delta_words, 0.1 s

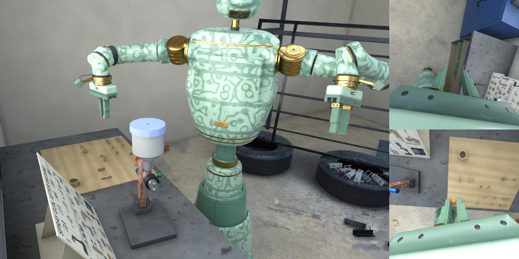R -330 402 1114, 0 100 0, -76 0 65, 13. L 427 315 817, -11 94 -32, -84 -26 -48, 34. Base. Camera 708, 2 37 93, 100 -4 0

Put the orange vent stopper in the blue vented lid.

R right 30 up 24 near 40 cw 5 close 12 L right 0 tipaway 0 B500500500
